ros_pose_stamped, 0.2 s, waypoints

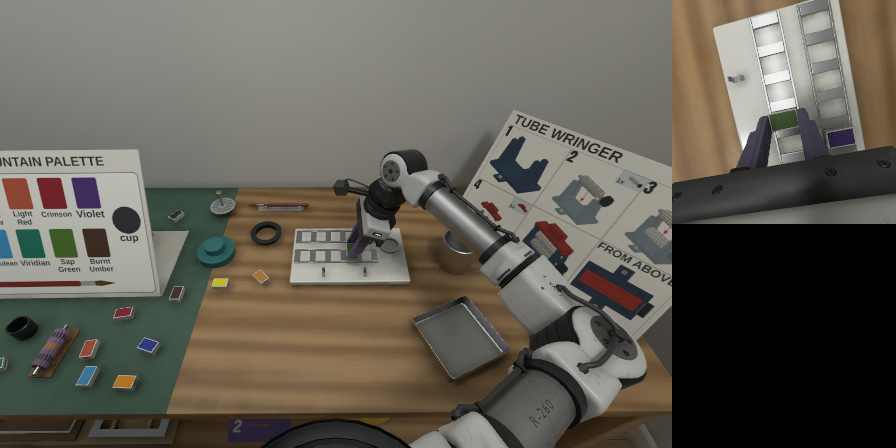R 735 -38 50, 0 36 -93, 100 1 0, 31. Base. Head 0 45. Camera 251 0 602, 71 0 -71, 0 -100 0
pose: {position: {x: 0.7347, y: -0.0382, z: 0.0497}, orientation: {x: -0.691, y: -0.699, z: -0.131, w: 0.130}}
gripper: {position: 0.0307}
base: {forward: 0.0000, left: 0.0000, turn_left: 0.000}
head: {pan: 0.000, tilt: 0.784}

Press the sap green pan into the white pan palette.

pose: {position: {x: 0.7347, y: -0.0392, z: 0.0467}, orientation: {x: -0.691, y: -0.699, z: -0.131, w: 0.130}}
gripper: {position: 0.0003}
base: {forward: -0.0001, left: -0.0001, turn_left: 0.000}
